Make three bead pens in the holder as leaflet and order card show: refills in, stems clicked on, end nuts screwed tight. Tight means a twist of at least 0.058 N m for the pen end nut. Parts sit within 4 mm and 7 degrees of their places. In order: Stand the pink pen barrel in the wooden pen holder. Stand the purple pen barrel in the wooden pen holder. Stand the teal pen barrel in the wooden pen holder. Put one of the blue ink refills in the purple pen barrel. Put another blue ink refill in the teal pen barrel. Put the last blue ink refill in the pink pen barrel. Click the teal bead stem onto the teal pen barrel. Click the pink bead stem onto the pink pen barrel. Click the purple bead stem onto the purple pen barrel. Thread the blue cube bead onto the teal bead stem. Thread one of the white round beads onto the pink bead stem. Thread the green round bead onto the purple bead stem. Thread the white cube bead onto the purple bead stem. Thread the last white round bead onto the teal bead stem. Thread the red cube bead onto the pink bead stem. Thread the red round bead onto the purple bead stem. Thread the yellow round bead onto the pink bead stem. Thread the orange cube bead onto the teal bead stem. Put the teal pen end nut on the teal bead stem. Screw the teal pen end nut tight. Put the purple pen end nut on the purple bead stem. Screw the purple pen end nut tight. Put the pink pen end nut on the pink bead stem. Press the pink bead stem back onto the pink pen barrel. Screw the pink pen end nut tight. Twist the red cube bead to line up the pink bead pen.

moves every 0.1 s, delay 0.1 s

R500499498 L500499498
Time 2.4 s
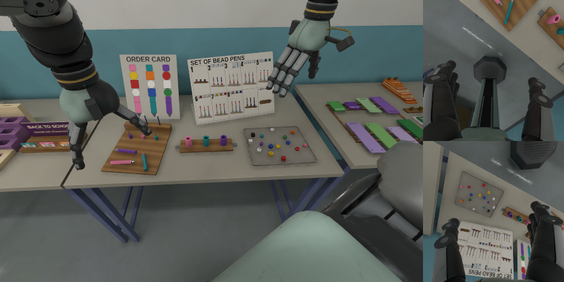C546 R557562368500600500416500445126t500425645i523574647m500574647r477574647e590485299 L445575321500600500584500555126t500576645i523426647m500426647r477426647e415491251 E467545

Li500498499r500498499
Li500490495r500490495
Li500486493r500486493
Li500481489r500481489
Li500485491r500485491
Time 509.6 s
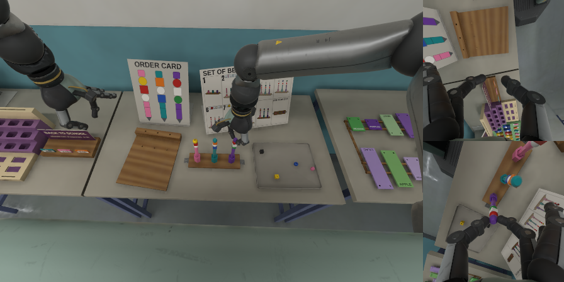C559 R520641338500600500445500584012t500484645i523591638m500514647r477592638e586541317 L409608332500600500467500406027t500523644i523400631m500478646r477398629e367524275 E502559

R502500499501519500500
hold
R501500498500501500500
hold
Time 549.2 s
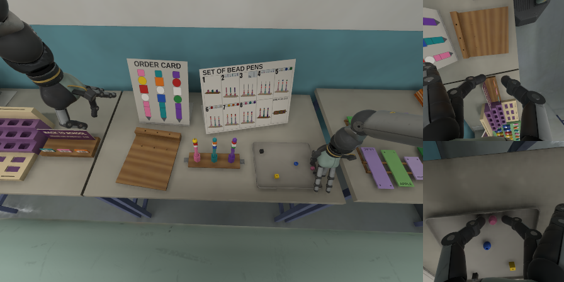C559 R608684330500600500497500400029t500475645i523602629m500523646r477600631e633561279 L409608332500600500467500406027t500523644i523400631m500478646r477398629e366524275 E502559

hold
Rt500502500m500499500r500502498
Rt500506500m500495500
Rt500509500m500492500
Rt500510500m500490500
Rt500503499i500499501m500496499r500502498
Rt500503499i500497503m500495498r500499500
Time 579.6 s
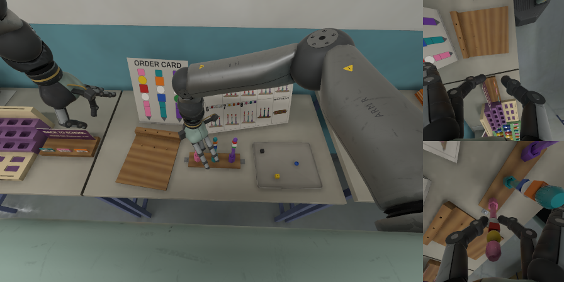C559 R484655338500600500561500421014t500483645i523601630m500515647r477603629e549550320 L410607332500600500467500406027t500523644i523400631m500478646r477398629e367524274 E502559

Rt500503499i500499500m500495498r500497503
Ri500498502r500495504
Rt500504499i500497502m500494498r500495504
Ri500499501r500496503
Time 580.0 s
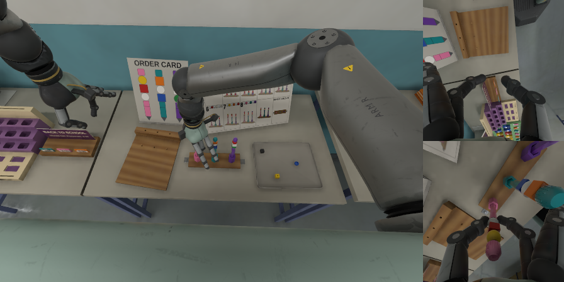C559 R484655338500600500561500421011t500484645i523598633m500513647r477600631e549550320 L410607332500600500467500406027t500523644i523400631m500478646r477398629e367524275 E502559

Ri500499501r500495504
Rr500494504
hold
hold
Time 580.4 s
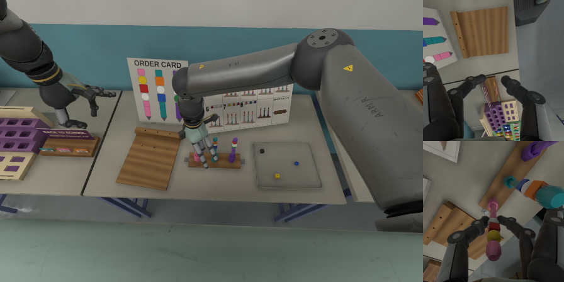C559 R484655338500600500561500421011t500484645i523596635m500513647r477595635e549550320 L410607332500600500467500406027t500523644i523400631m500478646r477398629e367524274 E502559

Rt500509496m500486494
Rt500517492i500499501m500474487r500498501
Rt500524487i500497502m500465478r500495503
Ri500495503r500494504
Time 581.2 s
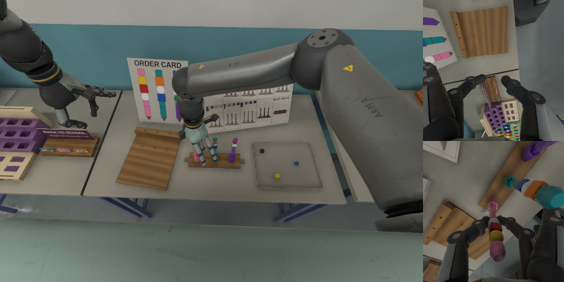C559 R484655338500600500561500421008t500486644i523588640m500512646r477583643e549550320 L410607332500600500467500406027t500523644i523400631m500478646r477398629e367524274 E502559

Ri500495503
Rt500522489i500497502
Ri500500499
Ri500500499
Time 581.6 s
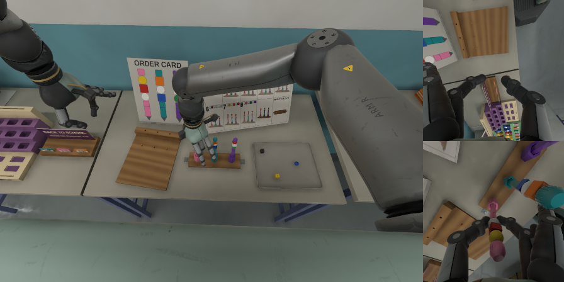C559 R484655338500600500561500421008t500486644i523584643m500512646r477578645e549550320 L410607332500600500467500406027t500523644i523400631m500478646r477398629e367524274 E502559

Ri500499500
R501501499i500495502
R501504499
R501506499i500495502
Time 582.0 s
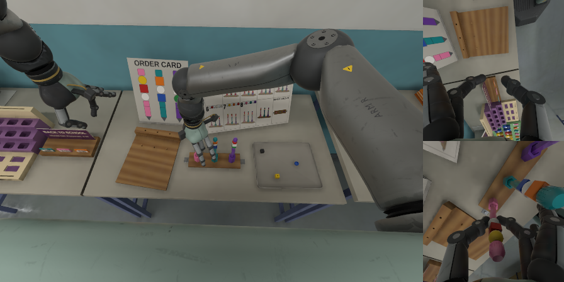C559 R484656338500600500561500421008t500486644i523581644m500512646r477578645e549551320 L410607332500600500467500406027t500523644i523400631m500478646r477398629e367524275 E502559

R501508498
R502508498
hold
R502505499
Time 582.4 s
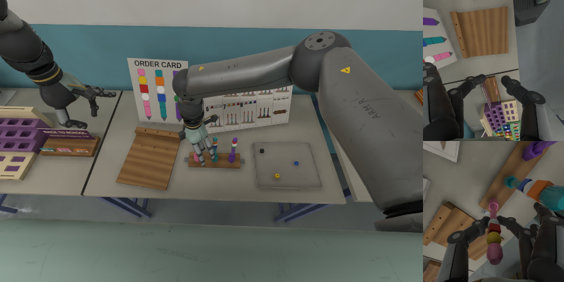C559 R483657339499600500561501421007t500487644i523578645m500512646r477578645e548551321 L409607333500600500467500406027t500523644i523400631m500478646r477398629e367524275 E502559

R502500498
R501498498
hold
hold
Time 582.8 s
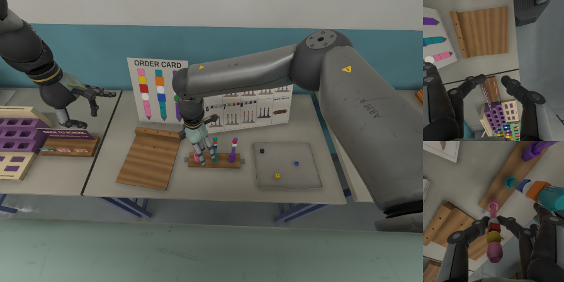C559 R484656338500600500561500421008t500486644i523578645m500512646r477578645e549551320 L409607332500600500467500406027t500523644i523400631m500478646r477398629e367524275 E502559

hold
Rt500512495m500481491
Rt500501500m500499500
Rt500499500m500501500
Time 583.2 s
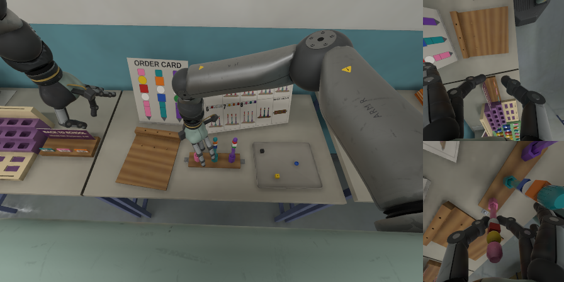C559 R483656338500600500561500421009t500486644i523578645m500512646r477578645e548551320 L410607332500600500467500406027t500523644i523400631m500478646r477398629e367524275 E502559

hold
Rt500499499
Rm500500499
Rt500495500i500502499m500504500r500502499
Rt500490501i500512494m500510500r500512494
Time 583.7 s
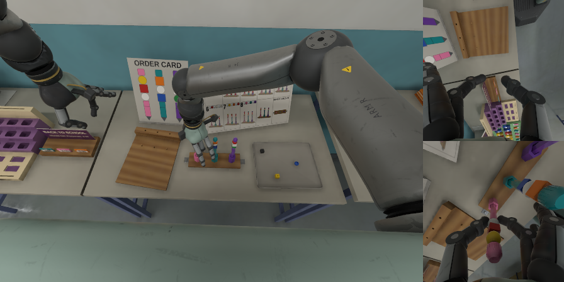C559 R483656338500600500561500421013t500484644i523578645m500515646r477578645e549551320 L410607332500600500467500406027t500523644i523400631m500478646r477398629e367524275 E502559

Ri500514492r500514492
Rt500495501i500516490m500505500r500514492
Ri500514490r500513491
Ri500511492r500510492
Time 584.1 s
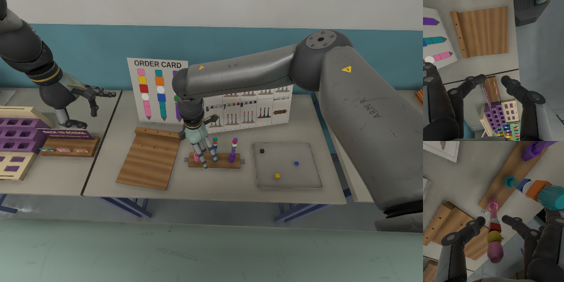C559 R483656338500600500561500421030t500476645i523591638m500523646r477592638e549551320 L410607332500600500467500406027t500523644i523400631m500478646r477398629e367524275 E502559

R501498499
R501495499r500504497
R501491499
R502487499i500501499
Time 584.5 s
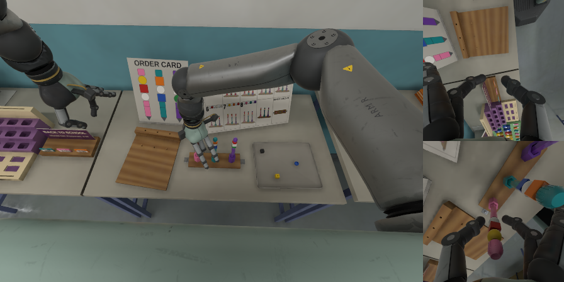C559 R483655338500600500561500421030t500475645i523602630m500523646r477599632e549550320 L410607332500600500467500406027t500523644i523400631m500478646r477398629e367524274 E502559

R502482499
R501479499
R501480499
R501481499e498485499
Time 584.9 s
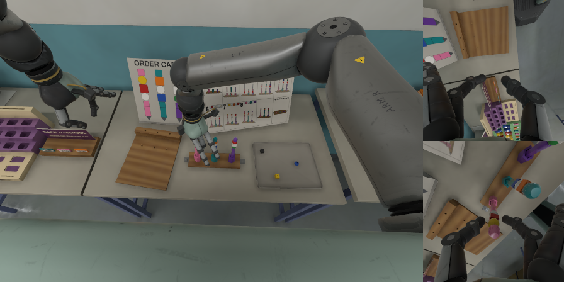C559 R484647338500600500561500421030t500475645i523603629m500523646r477603629e550546320 L410607332500600500467500406027t500523644i523400631m500478646r477398629e367524274 E502559

R501484498e498488499
R501487499
R501490499
R501493499
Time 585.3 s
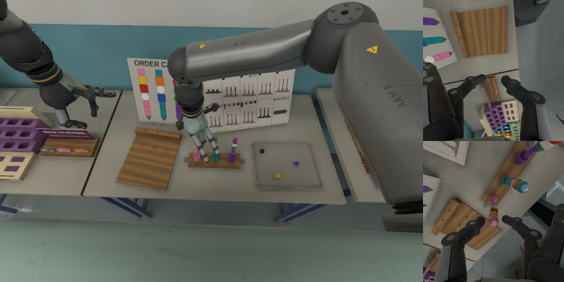C559 R484641338500600500561500421030t500475645i523603629m500523646r477603629e551541320 L410607332500600500467500406027t500523644i523400631m500478646r477398629e367524275 E502559

R501496499
hold
hold
hold
R501499498500498500500t500503500m500497500
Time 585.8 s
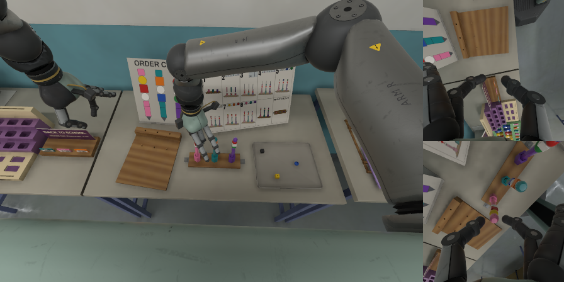C559 R484640338500600500561500421030t500475645i523603629m500523646r477603629e551540320 L410607332500600500467500406027t500523644i523400631m500478646r477398629e367524275 E502559

R501499498500497500500t500504499i500499501m500495499r500499501
R501499499500494500500t500511497i500495504m500484495r500495504
R501499499500491500500t500501500i500501500m500499500r500500499
R501499499500483500500r500501499
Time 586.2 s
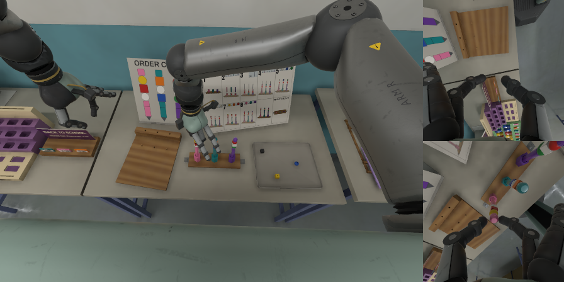C559 R484640338500600500567500426015t500481644i523600631m500514644r477600631e551540320 L410607332500600500467500406027t500523644i523400631m500478646r477398629e367524275 E502559

R501499499500475501500m500507503
R501499499500466501500m500503501
R501499499501459501500
R500499499501456501500
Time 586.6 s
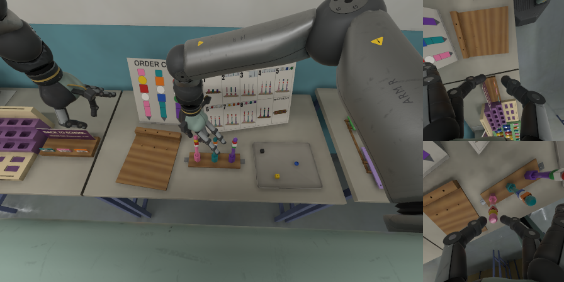C559 R484640338500600500592500461023t500479645i523603629m500520647r477602629e550537320 L410607332500600500467500406027t500523644i523400631m500478646r477398629e367524274 E502559

R501498499500456501500
R501499499500456501500
R500499499500455501500
R500499499500455500500
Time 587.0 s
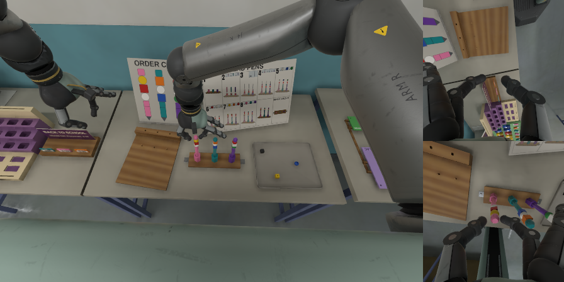C559 R484640338500600500596500527024t500479645i523603629m500520646r477602629e548531318 L410607332500600500467500406027t500523644i523400631m500478646r477398629e367524275 E502559

R500498499501455501500
R500498499501456501500
R501499499500457501500
R501499499500461500500
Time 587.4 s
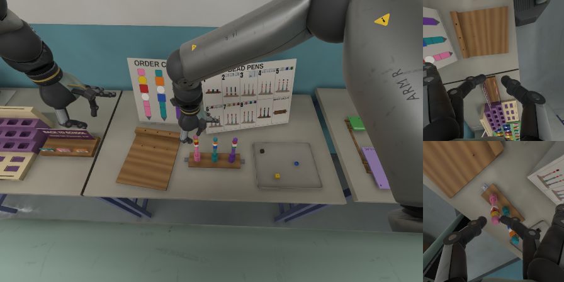C559 R484640338500600501558500581024t500479645i523603629m500520646r477602629e544525316 L410607332500600500467500406027t500523644i523400631m500478646r477398629e367524275 E502559

R500498499500468500500
R500499499500481500500
hold
hold
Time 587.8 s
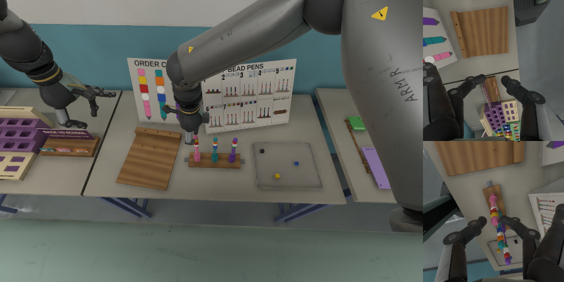C559 R484640338501600500522500597024t500479645i523603629m500520646r477602629e541522315 L410607332500600500467500406027t500523644i523400631m500478646r477398629e367524275 E502559

R503499500500500501500t500501500m500499500
R505499502t500505500m500495500
hold
Rt500505500m500495500
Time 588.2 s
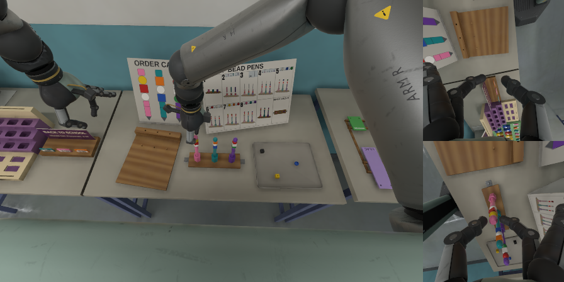C559 R484640339500600500522500598021t500480645i523603629m500519646r477602629e542521315 L410607332500600500467500406027t500523644i523400631m500478646r477398629e367524275 E502559

Rt500505500m500495500
Rt500503500m500498500
Rt500502499i500497502m500496498r500498502
Ri500494505r500495504
Rt500504499m500494498r500494505
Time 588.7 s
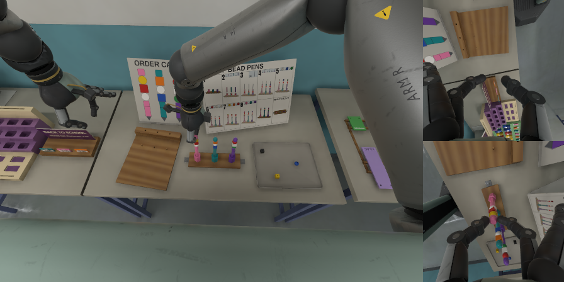C559 R484640339500600500522500597012t500484645i523601630m500514646r477601630e542521315 L410607332500600500467500406027t500523644i523400631m500478646r477398629e367524275 E502559

Ri500496504r500494505
Ri500495504m500495499r500494504
Ri500495504r500495503
R501499499500501500500i500498501r500496502
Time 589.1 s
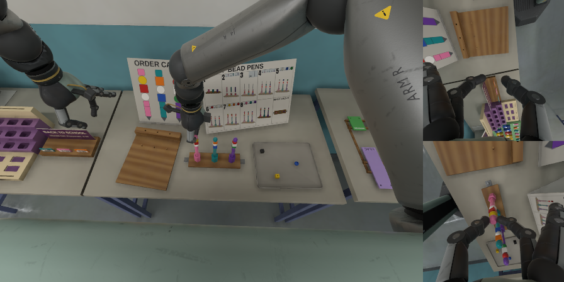C559 R484640339500600500522500597012t500484645i523596635m500514646r477595635e542522315 L410607332500600500467500406027t500523644i523400631m500478646r477398629e367524275 E502559

R501499499500504500500i500498501
R501500499500509500500
R502500499500517500500i500498502r500500501e501503501
R502499498500525500500
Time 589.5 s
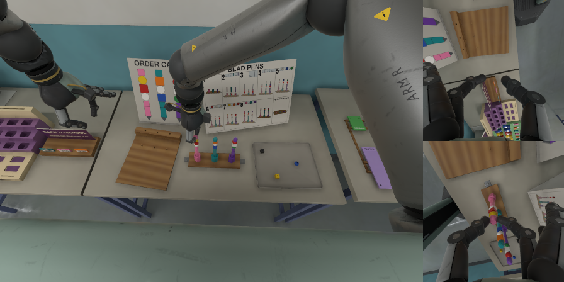C559 R484640339500600500532500595012t500484645i523592637m500514647r477591638e542522315 L410607332500600500467500406027t500523644i523400631m500478646r477398629e367524275 E502559

R502499498500537500500
R501500498500548499500i500502498
R501500498500552499500i500504497
R501500497500552499500i500503498r500501499
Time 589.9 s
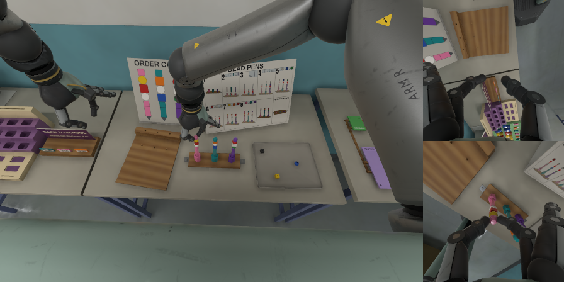C559 R484640339500600500581500559012t500484645i523592637m500514647r477591638e545526317 L410607332500600500467500406027t500523644i523400631m500478646r477398629e367524275 E502559

R501501497500553499500i500499500
R501501497500553500500i500500499r500500499
R501501497500554500500i500500499r500499500
R502500497499552499500i500498501
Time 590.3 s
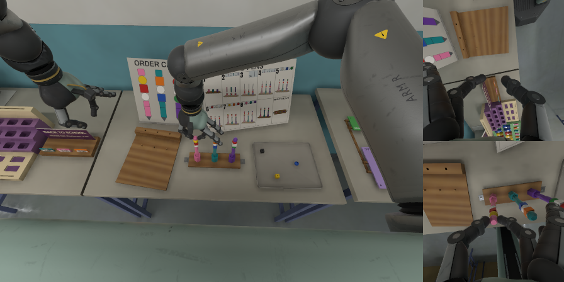C559 R484640338499600500599501483012t500484645i523593636m500514647r477591638e549533319 L410607332500600500467500406027t500523644i523400631m500478646r477398629e367524275 E502559

R501500497499553499500
R500501498500554499500e499511501
R500500498500553499500e497504500
R500499498500552499500e498500500
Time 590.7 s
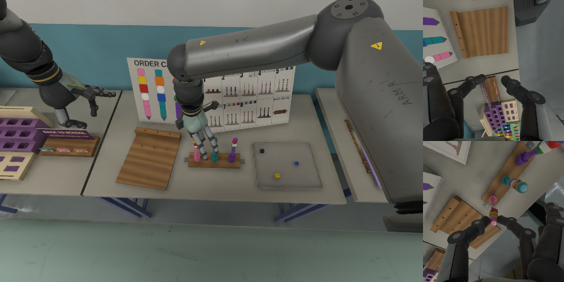C559 R484640338500600500556500417011t500485645i523591637m500514647r477590638e551539320 L409607332500600500467500406027t500523644i523400631m500478646r477398629e367524274 E502559

R501500499500553499500e498501500
R501500499500552499500e498501500
R501499499500553499500e498502500
R501499499500553499500e498501500
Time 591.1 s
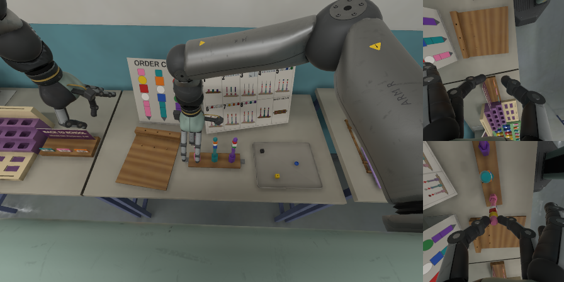C559 R484640338500600500490500401011t500485645i523591637m500514647r477590638e551540320 L410607332500600500467500406027t500523644i523400631m500478646r477398629e367524275 E502559

R501500499500553500500e499502500
R500500499500553500500e499501500
R501499499500553499500e498502500
R501499500500553499500e497500500
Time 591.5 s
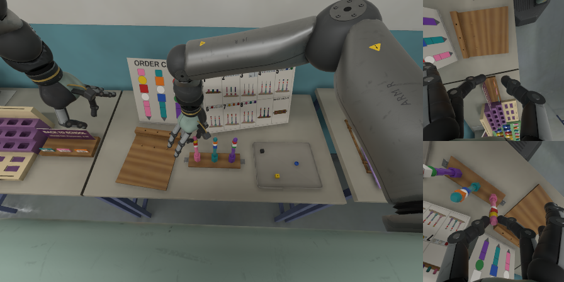C559 R483640338500600500415500447011t500485645i523591637m500514647r477590638e551540320 L410607332500600500467500406027t500523644i523400631m500478646r477398629e367524275 E502559

R501500500500552499500e498502500
R501500499500553499500e499501500
R501499499500553499500e499500500
R501499500500553499500e498500500
